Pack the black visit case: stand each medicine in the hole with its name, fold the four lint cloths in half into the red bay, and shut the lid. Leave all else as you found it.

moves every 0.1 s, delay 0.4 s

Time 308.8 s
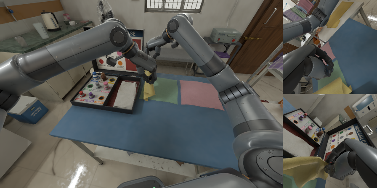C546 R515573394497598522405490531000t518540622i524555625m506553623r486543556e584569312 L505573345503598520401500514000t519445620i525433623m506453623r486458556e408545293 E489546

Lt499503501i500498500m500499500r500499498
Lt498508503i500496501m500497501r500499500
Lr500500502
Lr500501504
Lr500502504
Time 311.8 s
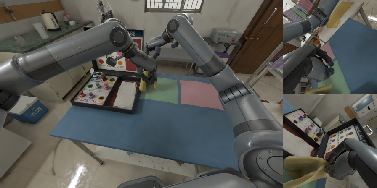C546 R515573394497598522405490531000t518540622i524555625m506553623r486543556e584569312 L505573345503598520401500514000t519450621i526430625m506453623r487459561e408545293 E489546

Lt498502501i500505500
Li500505500
Li500505500
Li500505500
Li499505500
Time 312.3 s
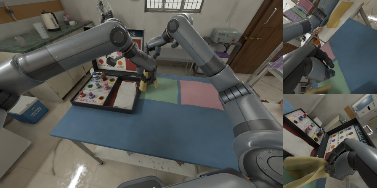C546 R515573394497598522405490531000t518540622i524555625m506553623r486543556e584569312 L505573345503598520401500514000t518457623i525437625m506449624r487460567e408545293 E489546

Li499506500
Lt499500500i500503500m500501500
Lt500497499i500502499m500502499r500500499
Lt500498499m500501499
hold
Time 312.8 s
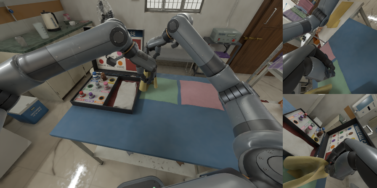C546 R515573394497598522405490531000t518540622i524555625m506553623r486543556e584569312 L505573345503598520401500514000t517457624i524444625m506449625r487460567e408545293 E489546

Lt500497499i500502499m500501500r500500499
Lt500496498r500499498
Lm500502499r500500497
Lt500496499r500500497
Lr500500498
hold
Lr500499499
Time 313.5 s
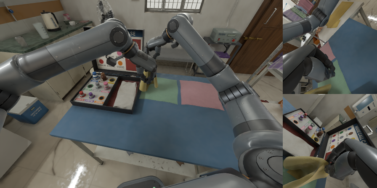C546 R515573394497598522405490531000t518540622i524555625m506553623r486543556e584569312 L505573345503598520401500514000t517457623i524445625m506449625r487460565e408545293 E489546

hold
Lt500497499
hold
hold
hold
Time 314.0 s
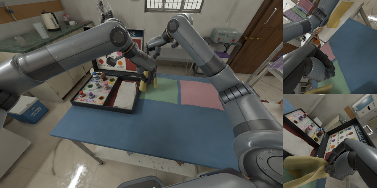C546 R515573394497598522405490531000t518540622i524555625m506553623r486543556e584569312 L505573345503598520401500514000t517457624i524445625m506450624r487459562e408545293 E489546

hold
hold
hold
hold
hold
hold
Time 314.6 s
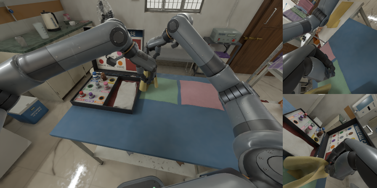C546 R515573394497598522405490531000t518540622i524555625m506553623r486543556e584569312 L505573345503598520401500514000t517457624i524445625m506450624r487459561e408545293 E489546

hold
R502493498500498498500 L498502498502501500500t500499499i500501500m500499500
R505485497501495497500 L495504497505502500500t499507500i500495500m500492500r500501502
R506478496501493496500 L491506496506503500500t499515501i501487501m500490500r500501505
R508474495501492495500 L490507495507503500500t500517501i501489500m500486501r500501505
R509473494501492494500 L490508495508504500500t500512500i501492500m500488501e484502489
R510474493501492494500 L491509495508504500500
R511477491502491494500 L493510495508504500500
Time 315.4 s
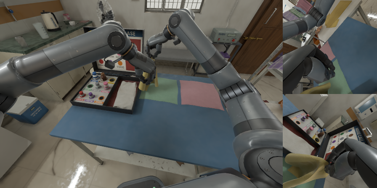C546 R516569393498597522404493526000t518540622i524555625m506553623r486543556e584567313 L503575344503597525401499516000t517460623i524442625m506445624r487459562e406545292 E489546

R511481489502490495500 L495511496508504500500t500501500i500499500
R511485490501488496500 L497509498507504499500
R510489491501486496500m500495498 L499507498507504498500
R510492490501485496500 L499505499507504497500
R511492489501485496500 L499505499507505496500
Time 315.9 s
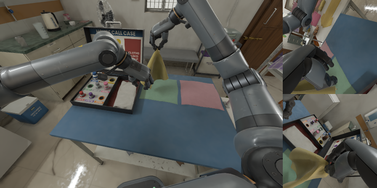C546 R522555389505596526400502509000t518540622i524555625m506553623r486543556e583558315 L498579342506592539403497523026t517474624i525432625m506431625r487460567e398547287 E489546

R511492488502485497500i499491497 L499504499506505496500
R512493487502485497500e510490495 L500505499506504496500
R512494487501486496500e511485494 L501505499507504496500
R512494487501486496500e511485493 L501505498507504496500
R511495488501485496500e509485494 L500505499507504496500
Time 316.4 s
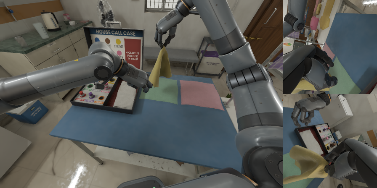C546 R528550383504595530402510481000t518540622i524555625m506552624r486543556e583553315 L498583342514585550405498531027t517475624i525431625m506431625r487460567e394552283 E489546

R511495489501485496500e507486495 L500505499507504496500
R510495489501486497500e507487495 L500505500507504496500
R509497489501486497500e508487493 L501507499506505496500
R508497491502485497500e507486493 L501506499507505496500
R507497492502485496500e504488495 L501506500507504496500
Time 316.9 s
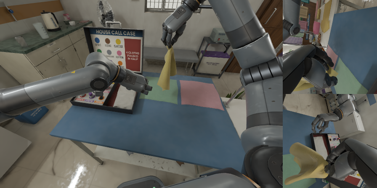C546 R534547376501594534412517455000t518540622i524555625m506552623r486543556e589547312 L499585342525577559407500538027t517475624i525431625m506431625r487460567e390557280 E489546

R506498492502485496500e503489496 L501506500506504496500
R505499493503486497500e504489495 L501506500506504496500
R505499493503486497500e503489496 L502506500507504496500
R505499493502485497500e503489495 L502506500507504496500
R505499494502485497500e502489496 L502507500507505496500
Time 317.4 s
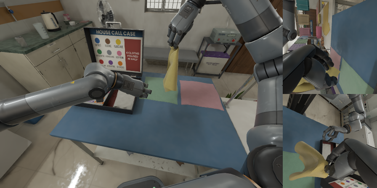C546 R538545371497593537430524433000t518540622i524555625m506552623r486543556e593540308 L499589342535566566411502546027t517475624i525431625m506431625r487460567e388562276 E489546

R504499494503486496500e503490494 L501507500506505496500
R503500494503486496500e502490495 L501506500506505496500
R504500494502485497500e502491495 L502506500507504496500
R504500495502485497500e502491495 L502506500507504496500
R504500495503486497500e502492496 L501507500507504496500
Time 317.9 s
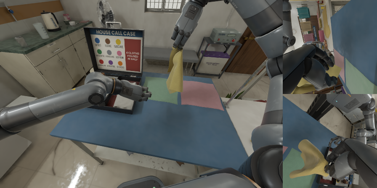C546 R541544368491591541453532418000t518540622i524555625m506552623r486543556e595534305 L501592342546554570416502554027t517475624i525431625m506431625r487460567e386567273 E489546

R503500495503486497500e502491495 L501507500507504496500
R503500495502486497500e502490494 L502506500506504496500
R503500496502489497500e502492495 L501504501505503497500
R502500497501493498500e501495497 L501503500503502498500
R501500498500497499500
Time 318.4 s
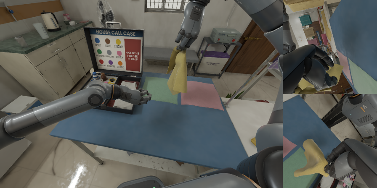C546 R543544365485589542479539410000t518540622i524555625m506552623r486543556e596529303 L502595343555541572420501560027t517475624i525431625m506431625r487460567e386573270 E489546

L500500500
hold
hold
hold
hold
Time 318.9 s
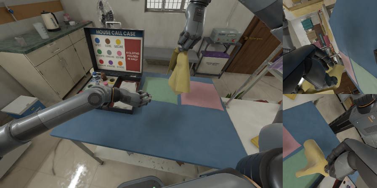C546 R544545363481589542494541409000t518540622i524555625m506552623r486543556e597525300 L502597343560534572423500564027t517475624i525431625m506431625r487460567e387579268 E489546

hold
hold
hold
hold
hold
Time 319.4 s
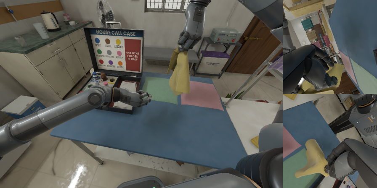C546 R544545363482589542494541409000t518540622i524555625m506552623r486543556e597525300 L502597343560535572423500564027t517475624i525431625m506431625r487460567e387579268 E489546

hold
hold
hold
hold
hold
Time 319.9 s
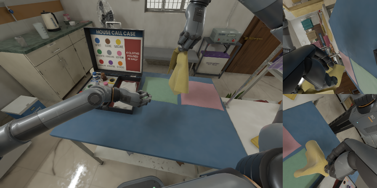C546 R544545363482589542494541409000t518540622i524555625m506552623r486543556e597525300 L502597343560535572423500564027t517475624i525431625m506431625r487460567e387579268 E489546

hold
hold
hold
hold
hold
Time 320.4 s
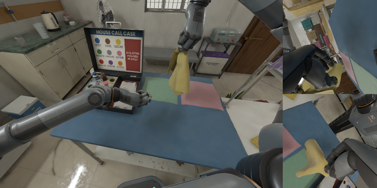C546 R544545363482589542494541409000t518540622i524555625m506552623r486543556e597525300 L502597343560535572423500564027t517475624i525431625m506431625r487460567e387579268 E489546

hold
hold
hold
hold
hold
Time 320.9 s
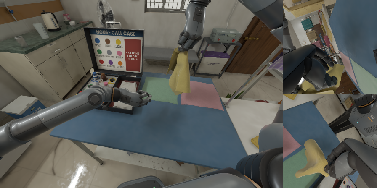C546 R544545363482589542494541409000t518540622i524555625m506552623r486543556e597525300 L502597343560535572423500564027t517475624i525431625m506431625r487460567e387579268 E489546

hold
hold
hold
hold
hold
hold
